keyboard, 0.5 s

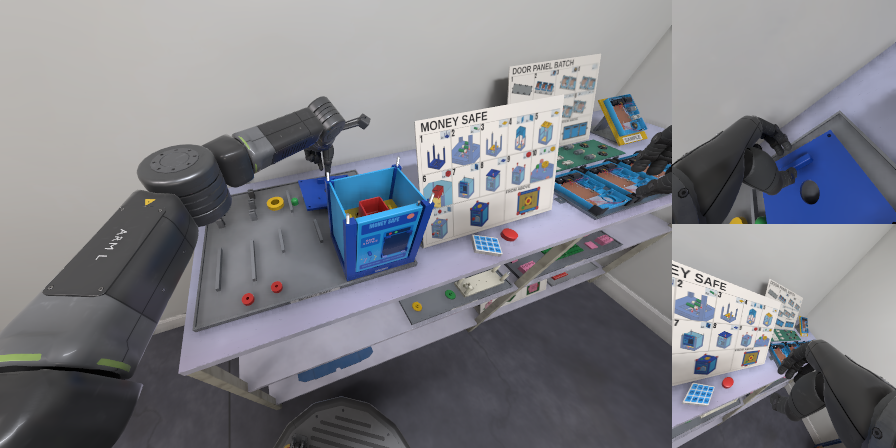R 429 197 263, 13 97 23, 51 -26 82, 30, tips 15 24 124, 21 69 126, 4 69 125, -12 70 122, -28 72 109. L -46 399 612, 1 100 1, 29 0 -96, 26, tips 15 -27 124, 24 -68 125, 6 -67 125, -10 -40 66, -22 -39 60. Base. Head 12 38. Camera 472, -2 73 69, 100 3 0

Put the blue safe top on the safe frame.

R> x1 L> f24 x1
